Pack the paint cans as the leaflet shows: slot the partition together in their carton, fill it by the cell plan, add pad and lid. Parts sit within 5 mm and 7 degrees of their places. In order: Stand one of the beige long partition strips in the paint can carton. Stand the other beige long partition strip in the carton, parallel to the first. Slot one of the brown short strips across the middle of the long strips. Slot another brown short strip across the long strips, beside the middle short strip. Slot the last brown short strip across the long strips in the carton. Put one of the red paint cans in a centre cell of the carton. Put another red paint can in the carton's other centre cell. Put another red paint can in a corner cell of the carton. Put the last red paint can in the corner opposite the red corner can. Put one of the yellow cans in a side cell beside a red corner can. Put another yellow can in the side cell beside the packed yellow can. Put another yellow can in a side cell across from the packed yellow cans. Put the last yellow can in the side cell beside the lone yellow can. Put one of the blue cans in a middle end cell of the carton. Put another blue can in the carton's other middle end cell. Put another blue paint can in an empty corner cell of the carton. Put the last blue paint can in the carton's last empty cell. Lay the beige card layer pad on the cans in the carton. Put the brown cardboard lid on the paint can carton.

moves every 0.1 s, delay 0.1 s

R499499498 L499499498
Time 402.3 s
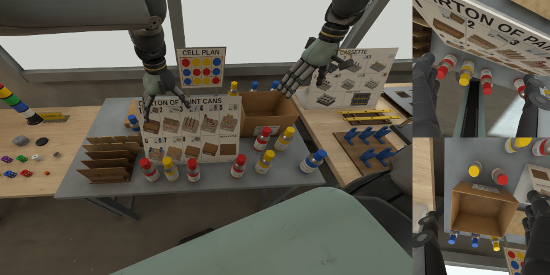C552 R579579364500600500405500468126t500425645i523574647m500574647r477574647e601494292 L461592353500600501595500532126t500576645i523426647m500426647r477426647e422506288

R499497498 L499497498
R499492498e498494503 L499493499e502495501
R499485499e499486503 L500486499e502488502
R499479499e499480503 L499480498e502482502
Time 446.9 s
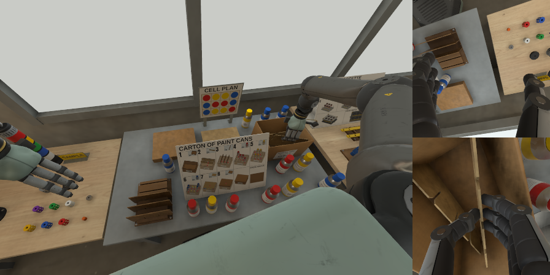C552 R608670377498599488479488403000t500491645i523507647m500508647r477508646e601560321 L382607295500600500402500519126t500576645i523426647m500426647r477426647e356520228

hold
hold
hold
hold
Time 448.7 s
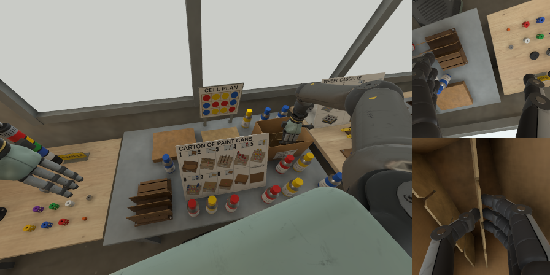C552 R608676378499599488493488401000t500491645i523507647m500508647r477508646e598563323 L382607295500600500402500519126t500576645i523426647m500426647r477426647e356520228

R499500499501496499500
R499499499500497500500
R500499499500497500500
R500499499500497500500
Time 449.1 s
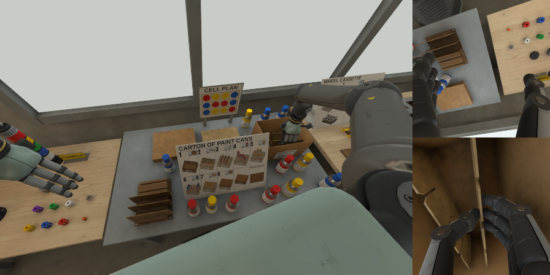C552 R607677378501599489499489401000t500491645i523507647m500508647r477508646e598563324 L382607295500600500402500519126t500576645i523426647m500426647r477426647e356520228

R500499499500497500500
R499499499500497500500
R499499498500498500500
R500499498500498500500
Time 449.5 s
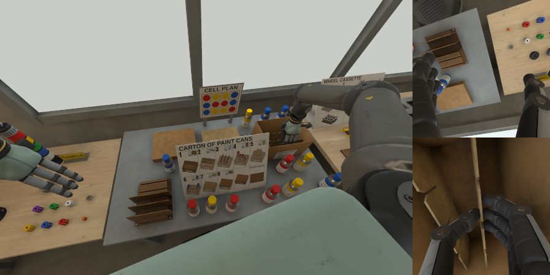C552 R608677378501599488504488401000t500491645i523507647m500508647r477508646e597563324 L382607295500600500402500519126t500576645i523426647m500426647r477426647e356520228

R500499498500497500500
R500499499500497500500
R500499499501497500500
R500499499501497500500
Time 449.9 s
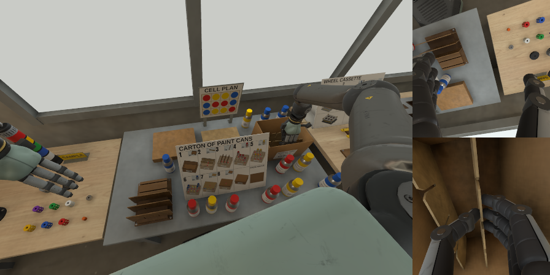C552 R608677378502599488507488401000t500491645i523507647m500508647r477508646e597563324 L382607295500600500402500519126t500576645i523426647m500426647r477426647e356520228

R499499499500497500500
R499499499500497500500
R500499499500497500500
R500499499500497500500
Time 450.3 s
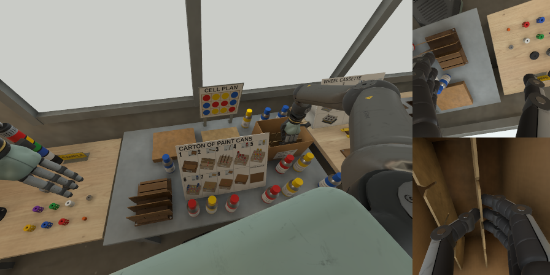C552 R607678378502599489512489401000t500491645i523507647m500508647r477508646e597563324 L382607295500600500402500519126t500576645i523426647m500426647r477426647e356520228

hold
R500500498500499500500
hold
R500500498
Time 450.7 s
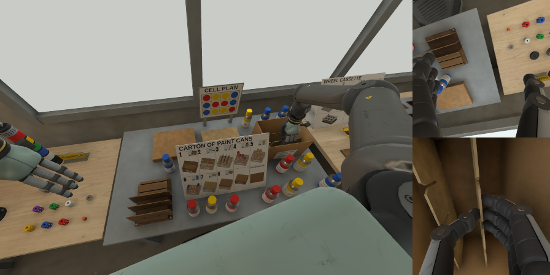C552 R607678378502599489515488402000t500491645i523507647m500508647r477508646e597563324 L382607295500600500402500519126t500576645i523426647m500426647r477426647e356520228

R500500499
R500501499
hold
R499500498
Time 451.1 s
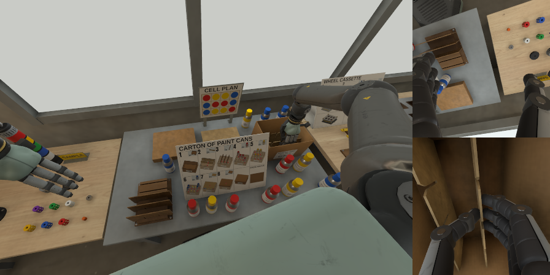C552 R608679378502599489515488402000t500491645i523507647m500508647r477508646e597563324 L382607295500600500402500519126t500576645i523426647m500426647r477426647e356520228

R499500498
R500500498
hold
hold
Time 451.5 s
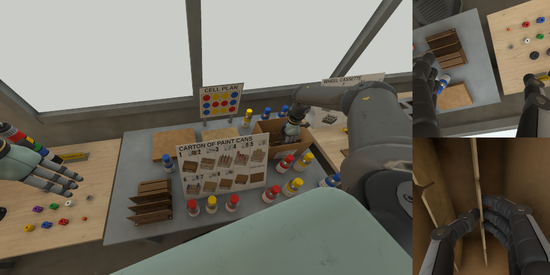C552 R608679378502599489515488402000t500491645i523507647m500507647r477508646e597564324 L382607295500600500402500519126t500576645i523426647m500426647r477426647e356520228

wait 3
R500500499
hold
hold
R500500498t500505498i500497499r500498499
Rt500502500i500499500m500499500r500499500
Rt500499500i500501500m500501500r500501500
hold
Rt500499500i500501500m500501500r500501500
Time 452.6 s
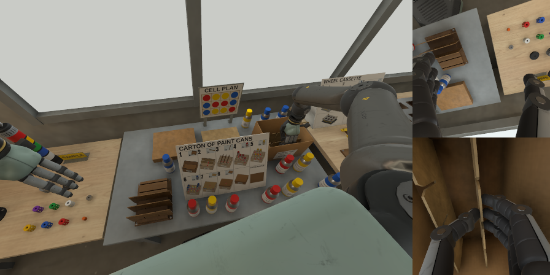C552 R608679378502599489515488402001t500490645i523508647m500508647r477509646e597564324 L382607295500600500402500519126t500576645i523426647m500426647r477426647e356520228

Rt500499500i500501500m500501500r500501500
Rt500498500i500502500m500502500r500502500
hold
hold
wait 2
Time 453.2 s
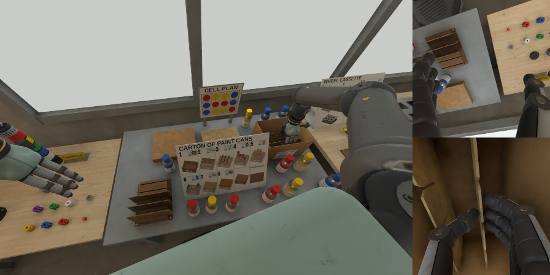C552 R608679378502599489515488402005t500488645i523510647m500510647r477511646e596564324 L382607295500600500402500519126t500576645i523426647m500426647r477426647e356520228

hold
hold
hold
Rt500499499i500501499m500501499
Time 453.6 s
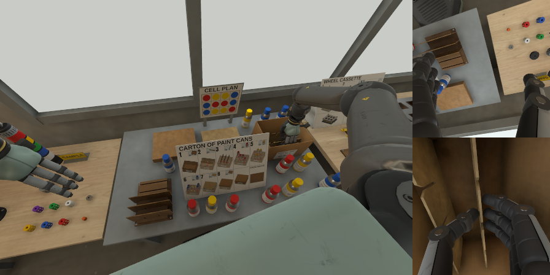C552 R608679378502599489515488402005t500488645i523511647m500511647r477511646e596564324 L382607295500600500402500519126t500576645i523426647m500426647r477426647e356520228

Rt500496499i500504499m500504499r500504500
Ri500504500m500504500
Rt500497500r500503500
hold
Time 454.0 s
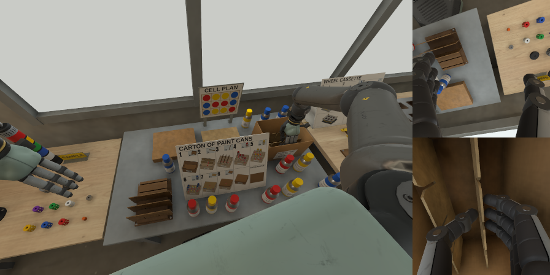C552 R608679378502599489515488402010t500485645i523513646m500513646r477513646e596564324 L382607295500600500402500519126t500576645i523426647m500426647r477426647e356520228

hold
hold
hold
hold
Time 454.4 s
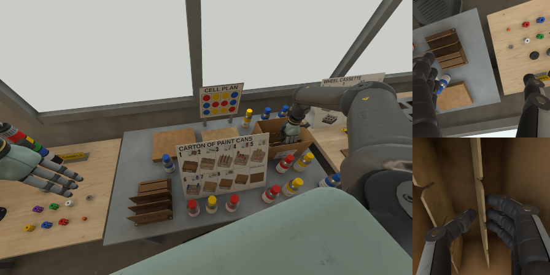C552 R608679378502599489515488402012t500484645i523514647m500514647r477514646e596564324 L382607295500600500402500519126t500576645i523426647m500426647r477426647e356520228

Rt500501500i500499500m500499500r500499500
Rt500504500i500495500m500495500r500496500
Rt500505500r500495500
Ri500494500m500495500
